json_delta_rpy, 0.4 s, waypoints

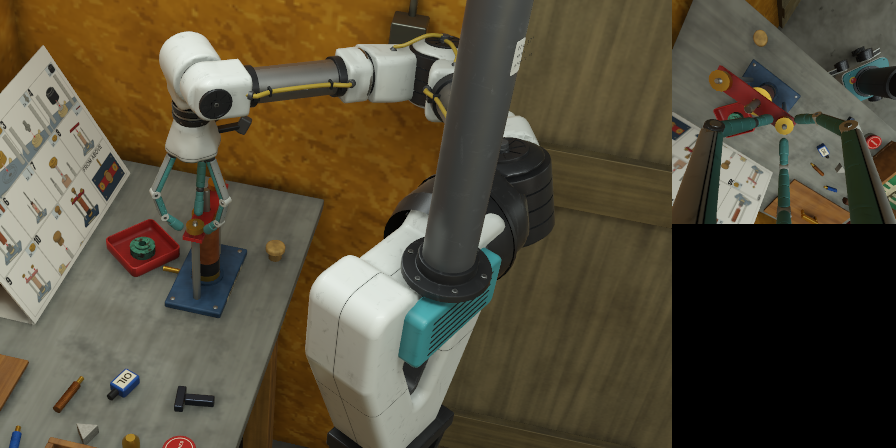R 531 -185 1009, 0 0 -100, -58 82 0, 38, tips 0 -26 200, 22 12 200, -22 13 199. Base. Camera -365 636 2078, 45 -60 -66, -76 -65 8

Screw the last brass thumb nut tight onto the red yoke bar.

{"arm": {"position": {"x": -0.1, "y": -0.2, "z": -0.6}, "rotation": {"roll": 0.1, "pitch": 0.0, "yaw": 56.4}, "thumb": {"thumb_x": 0.0, "thumb_y": 0.1, "thumb_z": 0.0}, "index": {"index_x": 0.1, "index_y": 0.0, "index_z": -0.1}, "middle": {"middle_x": -0.1, "middle_y": 1.0, "middle_z": 0.4}}, "base": {"forward": 0.0, "left": 0.1, "turn_left": 0.0}}
